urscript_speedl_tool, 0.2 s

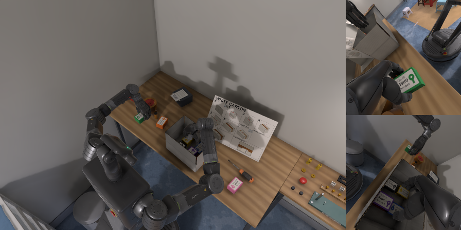R 70 1265 816, 10 99 -10, -70 14 70, 76, tips 15 2 125, 21 92 126, 4 93 125, -12 93 122, -28 94 107. L -262 1374 1087, -9 99 10, -70 -14 70, 50, tips 15 -12 124, 21 -77 126, 4 -77 125, -12 -77 121, -27 -73 109. Base. Camera 2273, -3 78 62, 100 3 0

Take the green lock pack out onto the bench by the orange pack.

speedl(in_tool([0.015, 0.014, 0.204, 0.00, 0.00, 0.00]), a=5) # right
rq_move(54) # right
set_thumb([0.000, 0.000, 0.000]) # right
set_index([0.000, 0.000, 0.000]) # right
set_middle([0.000, 0.000, 0.000]) # right
set_ring([0.000, 0.000, 0.000]) # right
set_little([0.000, 0.000, 0.000]) # right
speedl(in_tool([-0.002, -0.002, 0.020, 0.00, 0.00, 0.00]), a=5) # left
rq_move(162) # left
set_thumb([0.000, 0.000, 0.000]) # left
set_index([0.000, 0.000, 0.000]) # left
set_middle([0.000, 0.000, 0.000]) # left
set_ring([0.000, 0.000, 0.000]) # left
set_little([0.000, 0.000, 0.000]) # left
set_base([0.000, 0.000, 0.00])
